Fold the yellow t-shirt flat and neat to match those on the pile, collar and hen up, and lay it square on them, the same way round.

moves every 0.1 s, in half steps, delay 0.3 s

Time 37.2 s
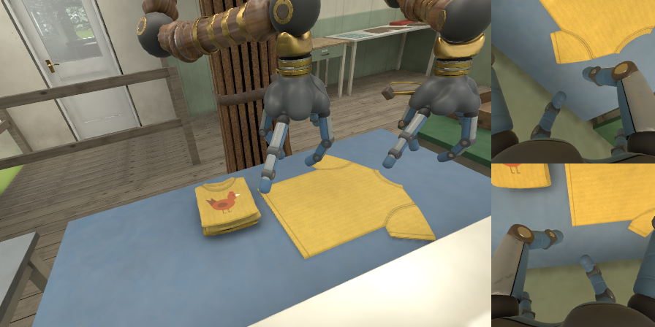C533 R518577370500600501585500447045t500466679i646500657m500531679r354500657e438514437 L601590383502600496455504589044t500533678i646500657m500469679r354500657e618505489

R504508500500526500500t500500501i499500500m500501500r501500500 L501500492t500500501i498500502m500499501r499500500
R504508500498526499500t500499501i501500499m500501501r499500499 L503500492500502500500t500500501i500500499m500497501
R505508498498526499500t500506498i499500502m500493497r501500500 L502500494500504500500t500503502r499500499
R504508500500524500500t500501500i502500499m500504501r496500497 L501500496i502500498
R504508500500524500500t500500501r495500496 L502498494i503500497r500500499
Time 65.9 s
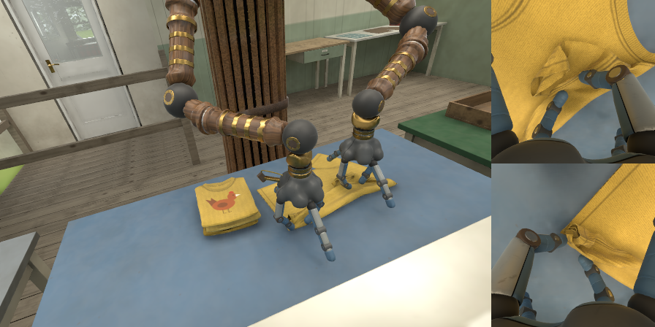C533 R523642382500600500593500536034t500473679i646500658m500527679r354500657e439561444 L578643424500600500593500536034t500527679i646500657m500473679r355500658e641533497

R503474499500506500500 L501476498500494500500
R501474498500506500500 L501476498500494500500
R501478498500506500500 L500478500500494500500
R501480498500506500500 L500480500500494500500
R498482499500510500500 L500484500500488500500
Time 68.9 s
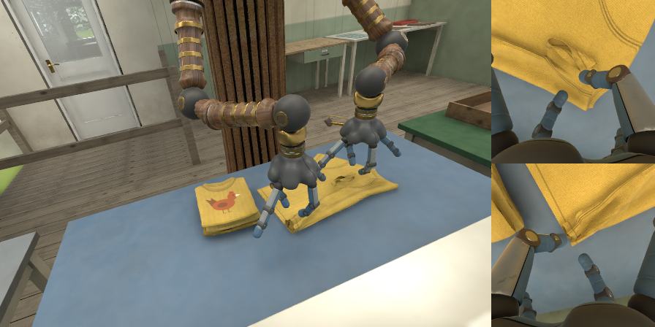C533 R518627382501600500566499425034t500473679i646500658m500527679r354500657e446569458 L579628429499600500474500597034t500527679i646500657m500473679r355500658e632554519

hold
hold
hold
R499506504 L497502503
R500514504e496496494 L495508507
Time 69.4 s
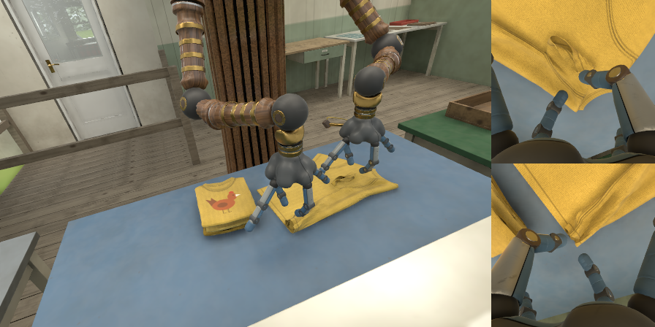C533 R517627383500600500558500419034t500473679i646500658m500527679r354500657e447570459 L579628430500600500464500593034t500527679i646500657m500473679r355500658e630555521

R502520507 L495514509
R500522506 L495516507
R501526509 L493516508
R501528509 L493518508
R501526509 L493518508
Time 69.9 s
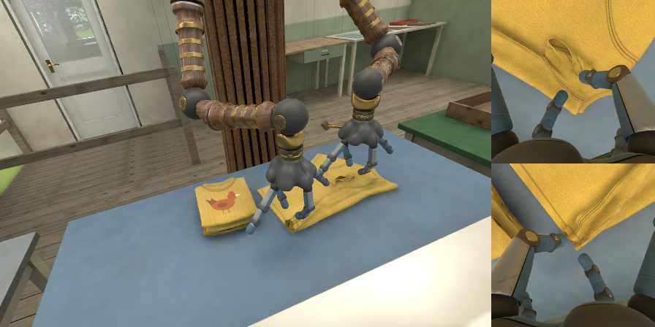C533 R517630384500600500559500419034t500473679i646500658m500527679r354500657e446570460 L578631431500600500464500593034t500527679i646500657m500473679r355500658e630556521

R502524507 L493516508
R502522507 L493512508
R500516506 L495510507
R499508504 L499506504
R499502502
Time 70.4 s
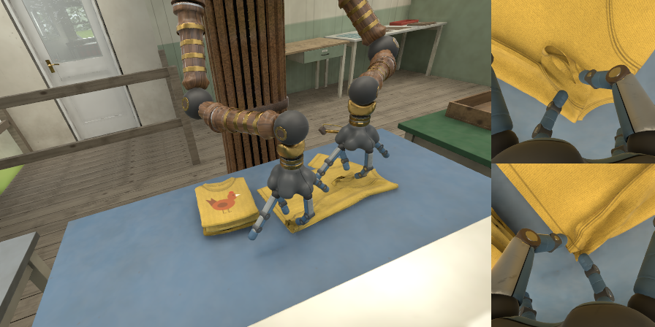C533 R518638385500600500559500419034t500473679i646500658m500527679r354500657e447571462 L577636432500600500464500593034t500527679i646500657m500473679r355500658e628557523

hold
hold
hold
L499504502506500502500
L502508501513500505500
L504510501517500506500
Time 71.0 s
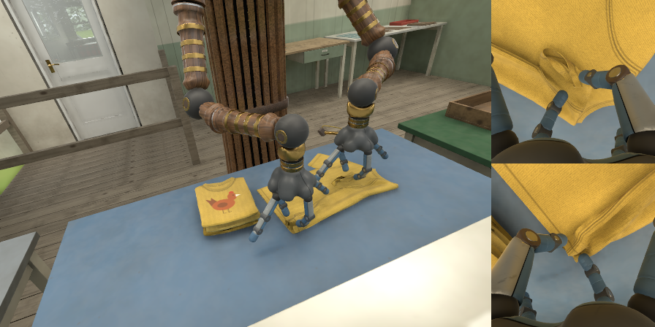C533 R518640386500600500559500419034t500473679i646500658m500527679r354500657e448572463 L577637433500600500464500593034t500527679i646500657m500473679r355500658e628558523

L504512500519500507500
L504512500518500509500
L504508501514500507500
L501504503508500503500
hold
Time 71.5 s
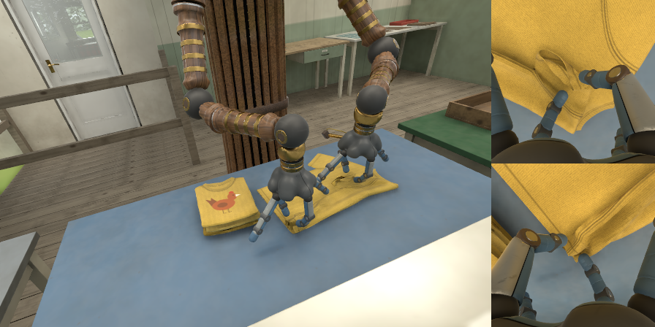C533 R518640386500600500559500419034t500473679i646500658m500527679r354500657e448572463 L577640433495599514465485592034t500527679i646500657m500473679r355500658e626557517

L499498502
hold
hold
Rt500505500m500495500 L499500504t500495500m500505500
hold
Rt500505500m500495500 L498498506t500495500m500505500
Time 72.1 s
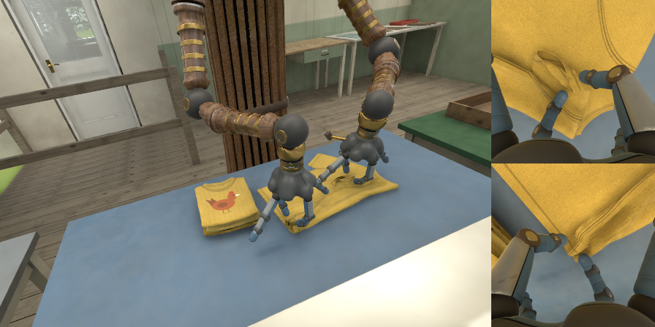C533 R518640386500600500559500419034t500473679i646500658m500527679r354500657e448572463 L578641433492598519465479591034t500527679i646500657m500473679r355500658e625557514

Rt500505500m500495500 L498498506t500495500m500505500
R499500504t500505500m500495500 L498500506t500495500m500505500
Rt500505500m500495500 L496500505t500495500m500505500
Rt500505500m500495500 L496500505t500495500m500506500
Rt500505500m500495500 Lt500495500m500506500
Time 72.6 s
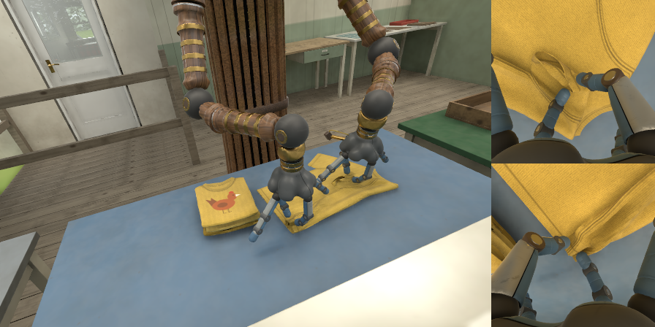C533 R518640386500600500559500419019t500481679i646500658m500520679r354500657e448572463 L577641434493598519465480591019t500519679i646500657m500480679r355500658e625557515

Rt500505500m500494500 L498500506t500495500m500506500
R497500501t500505500m500494500 L498500506t500495500m500506499
Rt500505500m500494500 L498500506t500495500m500506499
Rt500506499m500494499 Lt500495500m500506500
Rt500506499m500491500 L499500504t500495500m500506501
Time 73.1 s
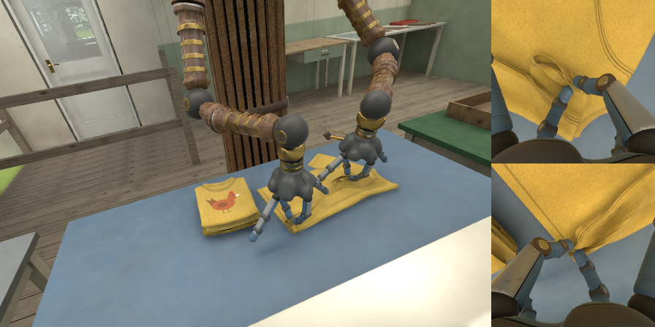C533 R518640386500600500559500419006t500488679i646500658m500513680r354500657e448572464 L577641435492598519465480591005t500512679i646500657m500487680r355500658e625557516

Rt500507500m500491500 Lt500493500m500508500
Rt500511497i500500501m500486494r501500501 Lt500492499m500509498
Rt500522486i495500504m500465479r504500503 L499498502t500482489i496500503m501526486r503500503
Rt500533474i492500506m500448461r507500506 Lt500470478i493500506m501545470r508500506
Rt500536470i492500506m500443454r508500506 Lt500462469i492500506m500556455
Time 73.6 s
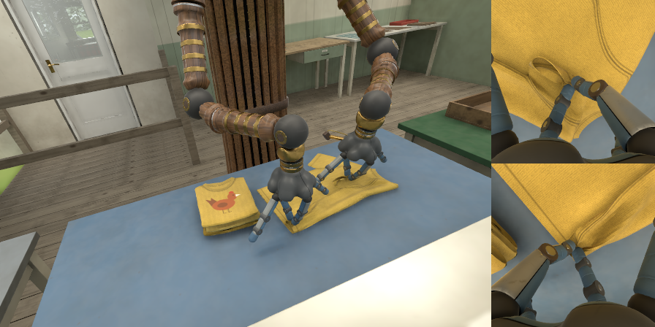C533 R518640386500600500559500419000t500492682i646500658m500510684r354500657e448572464 L577642435492598519465480591000t500509683i646500657m499490683r355500658e624558516

Rt500531475i492500506r508500506 Li492500506r508500506
R499498504i492500506r508500506 Lt500465473i492500506m502555455r508500506
Ri492500505r508500505 Lt500465473i492500505r508500505
Ri492500505m501444454r508500505 Li492500505r508500505
R499498502i492500505r508500505 L500494500i492500505r508500505e505494493
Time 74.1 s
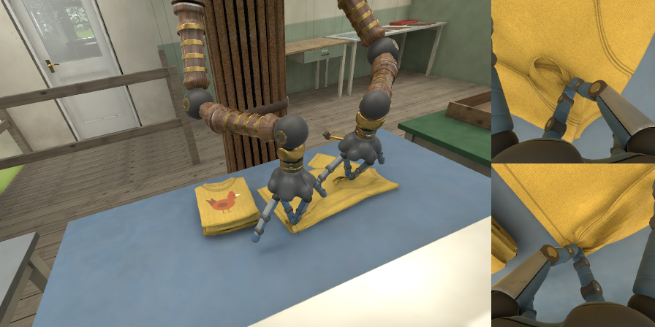C533 R518640386500600500559500419000t500498677i636500665m499509683r364500665e448572464 L577642435493598519465480591000t500506680i636500665m497492683r363500665e624558516

R498492499500502500500i492500504r508500505 L501480498496500499500i492500505r508500505e510492495
R498486499500504500500i492500504r509500505 L501466496494500498500i492500504r509500505
R498484499501504498500i493500504r508500504 L505462493492498497500i492500504r509500504
R498484499501504498500 L503464491492500497500i493500504r507500503
R499486497500504500500i495500503r505500502 L504466489492500497500i495500503
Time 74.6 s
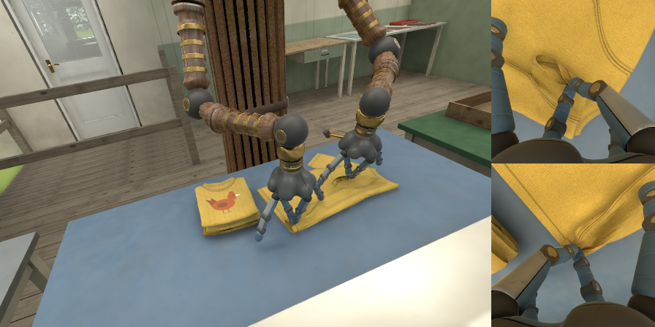C533 R518639386500600500558500418000t500498677i623500673m499509683r376500673e448572464 L577639435493598517465481592000t500506680i624500672m497492683r376500673e626557516

R500488496 L505466487492500497500
R498488495500504500500 L507468486494500498500
R498488495500506500500t500496501i511500494m501497495r489500494 L508468484496500499500
R498488493500506500500i519500489r481500489 L509468482496500499500
R499488491500506500500t500496501i522500487m501497496r478500487 L508466477496500499500e511482476
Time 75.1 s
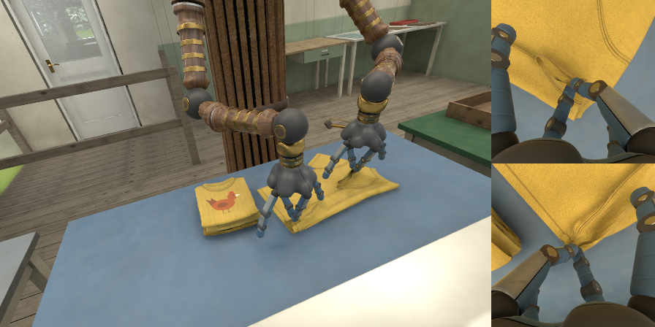C533 R518635385500600500555500416000t500498677i616500677m499509683r384500677e448571462 L579628430496599510464489593000t500506680i616500677m497492683r384500676e629555517

R501490492500506500500t500510493i504500498m500477484r496500498 L510466474496500499500
R502490490500506500500t500512492i492500505m500475484r508500505 L513468471496500499500
R502490488500506500500t500509494i492500505m500480487r508500505 L514470469496500499500
R503490486498506499500t500504497i492500505m500487492r508500505 L514472469496500499500
R502492488498506499500t500499499i491500505m500494496r509500505 L514476469496500499500
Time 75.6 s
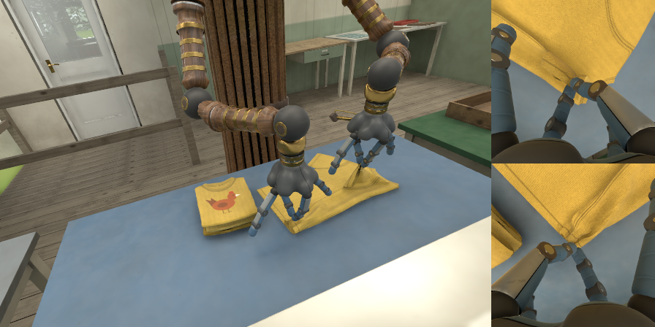C533 R518633382500600500549500413000t500496677i631500669m500509680r369500669e448570459 L582620423497600507464492593000t500506680i616500677m497492683r384500677e631551512

R502492488500506500500i493500503r508500504 L514478469496500499500
R500492487500506500500i500500499m500495496r500500499 L514480469496500499500
R502492488500506500500i506500496r493500496 L514482467496500499500e507480470
R504492489i509500496r491500495 L516484468496500499500e507478470
R503492486500504500500i507500496m500495497r493500496 L517484466496500499500e504480472
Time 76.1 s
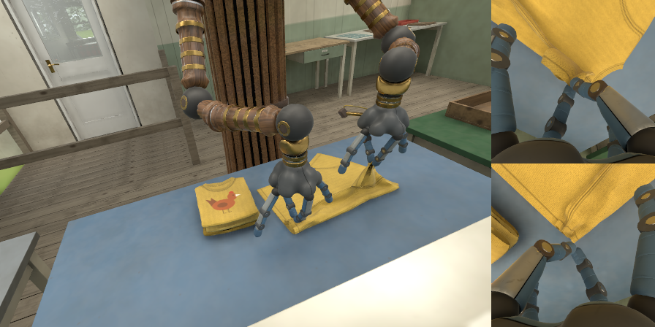C533 R519631378500600500545500411000t500493677i620500675m500509680r381500675e448568456 L586614415498600504464495593000t500506680i616500677m497492683r384500677e632548507

R503492486i504500498r495500498 L515486465496500499500
R503494486498504499500i502500498r497500498 L516486463494500498500
R504494484498504499500t500500499i502500499 L516488463
R504494489500504500500r500500499 L514492469496500499500m503555455
R502496494r499500499 L508494484
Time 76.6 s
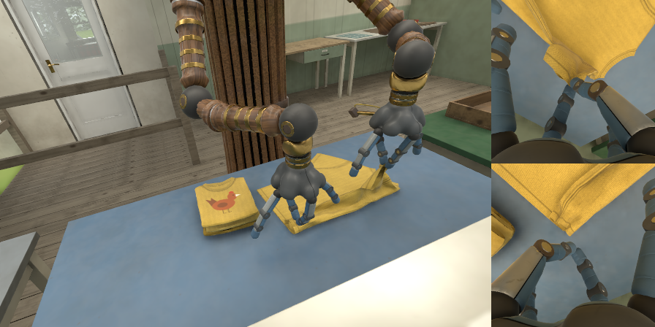C533 R520629374500600500541500409000t500494677i630500670m500510679r369500669e449566450 L591610404499600501464498593000t500506680i616500677m497492683r384500677e634542498

Rt500501500
Rr499500500 L499498504
hold
hold
hold
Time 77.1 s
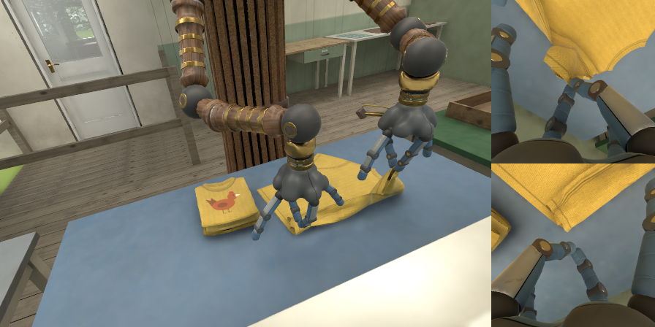C533 R521629372500600500539500408000t500493677i631500669m500509679r369500668e450565448 L593609399500600500464500593000t500506680i616500677m497492683r384500677e634541496

hold
R499498502
hold
hold
Rm500496498
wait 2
L494498517496500499500
L486500531491500497500
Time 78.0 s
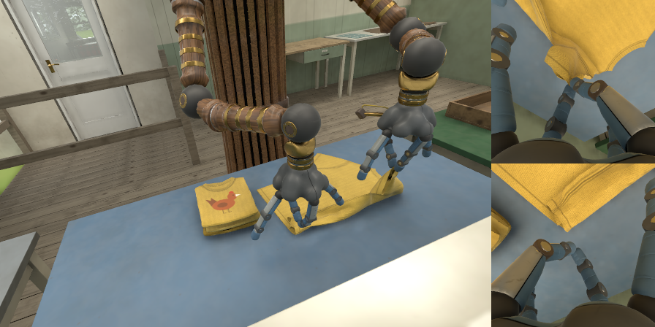C533 R521629372500600500539500408000t500493677i631500669m500509679r368500669e450565448 L593609399500600500464500593000t500506680i616500677m497492683r384500677e634541496

L484500537489500496500e508516535
L487500536491500497500
L487502534491500495500
L486504533491500497500
L486504533491500497500
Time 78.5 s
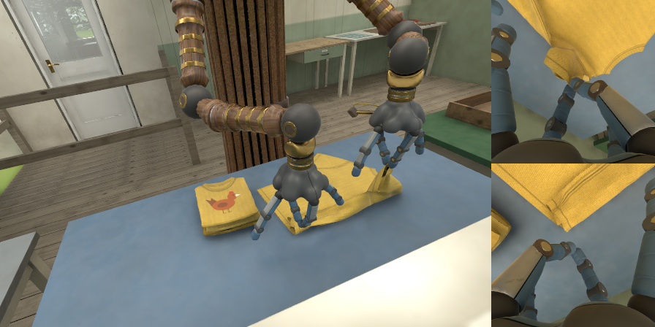C533 R521629372500600500539500408000t500493677i631500669m500509679r368500669e450565448 L590609406502600493464508593000t500506680i616500677m497492683r384500677e635545504

L485506535491500497500
L485506535491500497500
L486508533491500495500
L486512533491500495500e501510532
L486516533491500497500e501510537
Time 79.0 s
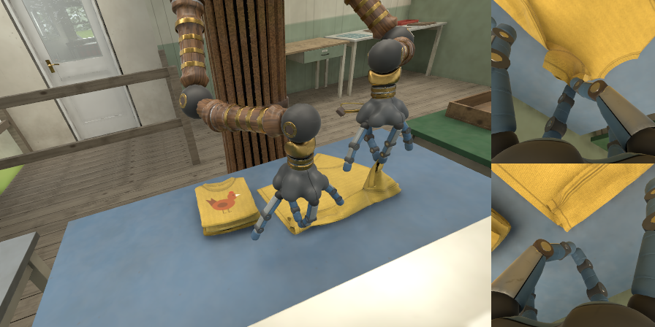C533 R521629372500600500539500408000t500493677i631500669m500509679r368500669e450565448 L587611413505599484464517592000t500506680i616500677m497492683r384500677e635549514

L486520533491500497500e499512538
L486522533491500497500e498512535
L486520531491500497500e498510535
L488522532491500497500e498506533
L487524529491500497500
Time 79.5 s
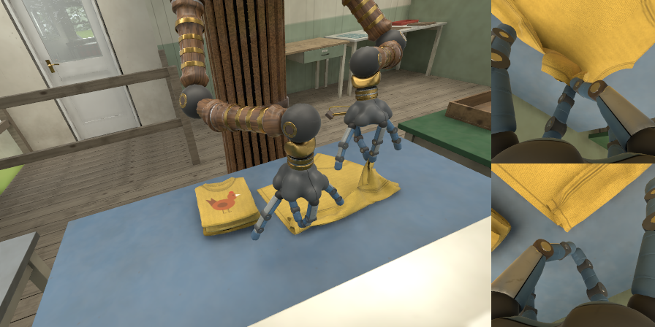C533 R521629372500600500539500408000t500493677i631500669m500509679r368500669e450565448 L583616423510596474465528590000t500506680i616500677m497492683r384500677e635553527

L489526530491500497500
L488528527491500497500
L490528526491500497500
L490530526491500497500
L491530524491500495500
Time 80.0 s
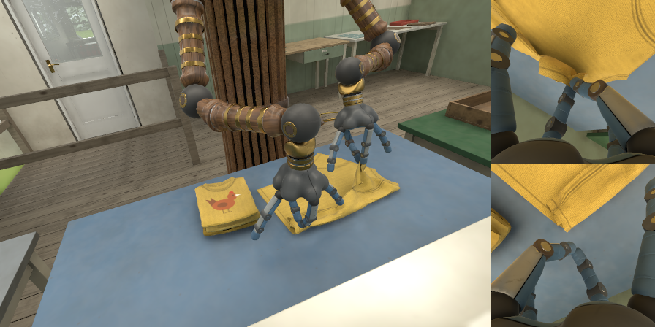C533 R521629372500600500539500408000t500493677i631500669m500509679r368500669e450565448 L581622429512593466466536587000t500506680i616500677m497492683r384500677e635555535

L492530521491500495500
L491530518492500497500
L492528516494500498500
L492528516494500498500
L494530515492500497500
